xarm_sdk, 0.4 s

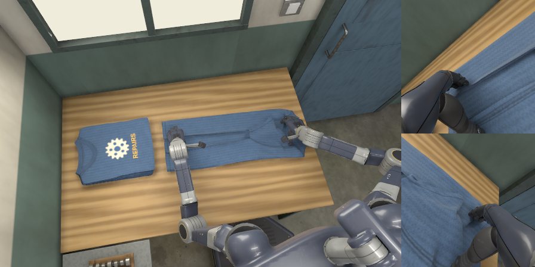R 551 -171 21, 2 0 -100, 100 0 2, 96, tips 15 -12 123, 21 105 124, 3 106 126, -12 107 121, -28 104 102. L 588 344 16, 3 1 -100, -100 0 -3, 96, tips 15 11 123, 21 -98 126, 4 -105 125, -13 -107 122, -28 -103 103. Base. Camera 83 357 1314, 38 -8 -92, -18 -98 2
right.set_servo_cartesian([551.3, -170.6, 20.7, 179.0, -0.2, 90.2])
right.set_gripper_position(850)
right.move_thumb(15.0, -12.4, 122.9)
right.move_index(20.8, 105.5, 124.1)
right.move_middle(3.5, 105.9, 125.6)
right.move_ring(-12.4, 106.5, 121.3)
right.move_little(-27.7, 103.9, 102.2)
left.set_servo_cartesian([588.4, 343.7, 15.7, -178.6, 0.3, -90.3])
left.set_gripper_position(850)
left.move_thumb(14.9, 11.2, 122.6)
left.move_index(20.6, -98.4, 125.7)
left.move_middle(3.6, -105.3, 125.4)
left.move_ring(-12.5, -107.2, 121.7)
left.move_little(-27.8, -102.7, 103.2)
base.move(0.0, 0.0, 0.0)

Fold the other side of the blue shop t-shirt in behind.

right.set_servo_cartesian([551.5, -179.4, 27.4, 179.1, -0.1, 90.1])
right.move_thumb(15.1, -11.9, 123.3)
right.move_middle(3.9, 106.2, 125.9)
right.move_ring(-12.4, 106.6, 122.1)
right.move_little(-27.7, 103.9, 102.1)
left.set_servo_cartesian([586.3, 343.4, 7.0, -179.7, 0.0, -90.3])
left.set_gripper_position(732)
left.move_thumb(15.0, 8.0, 123.3)
left.move_index(20.6, -92.4, 127.7)
left.move_middle(4.7, -104.8, 126.5)
left.move_ring(-12.5, -107.1, 121.8)
left.move_little(-28.1, -104.1, 102.1)
